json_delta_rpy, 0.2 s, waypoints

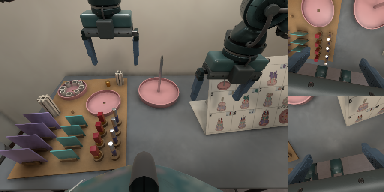R 366 -199 246, 0 0 -100, 0 -100 0, 110. L 451 84 308, 0 0 -100, 0 -100 0, 110. Base. Camera 111 0 498, 71 0 -70, 0 -100 0

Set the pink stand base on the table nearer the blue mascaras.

{"right": {"position": {"x": -0.3, "y": 0.0, "z": 0.1}}, "left": {"position": {"x": -0.3, "y": 0.0, "z": 0.2}}, "base": {"forward": 5.7, "left": -12.7, "turn_left": -0.1}}
